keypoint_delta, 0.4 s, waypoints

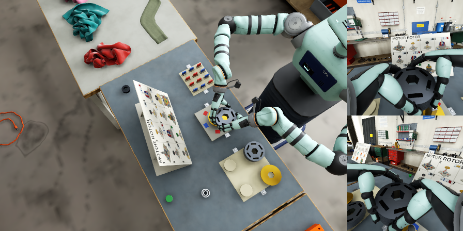R 188 1084 390, 44 77 -46, -73 0 -69, 81, tips 10 -9 103, 15 95 100, 2 92 104. L 207 1083 368, -41 77 49, 77 0 64, 81, tips 10 9 103, 16 -94 100, 2 -91 105. Base. Camera 1279, -4 94 34, 100 4 0

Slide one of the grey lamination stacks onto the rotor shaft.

R483499545501499522530499511t506527503i501483505m501485502 L498499567469500492497500481t507475502i501519505m501516501 B500500500
